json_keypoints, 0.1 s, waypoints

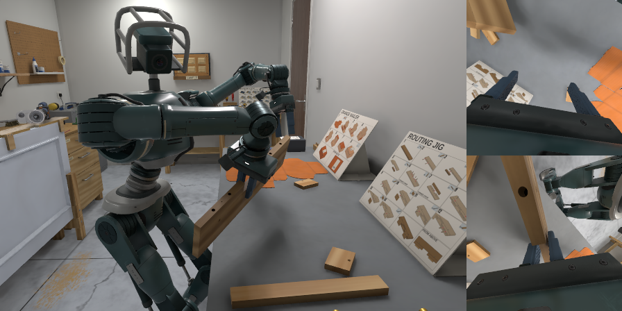R 422 -230 184, -27 32 -91, -93 17 33, 16. L 456 134 264, 18 -22 -96, -54 79 -29, 98. Base. Camera 632 -898 472, -32 91 -27, 94 33 -2
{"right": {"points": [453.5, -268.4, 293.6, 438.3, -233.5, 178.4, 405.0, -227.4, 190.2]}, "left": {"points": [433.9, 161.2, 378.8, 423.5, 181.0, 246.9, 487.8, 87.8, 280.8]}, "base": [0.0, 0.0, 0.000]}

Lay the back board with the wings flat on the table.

{"right": {"points": [466.4, -271.6, 305.2, 437.9, -228.6, 196.4, 420.0, -224.2, 204.7]}, "left": {"points": [432.2, 134.2, 386.2, 420.8, 156.3, 254.8, 483.9, 61.6, 286.5]}, "base": [0.0, 0.1, 0.000]}
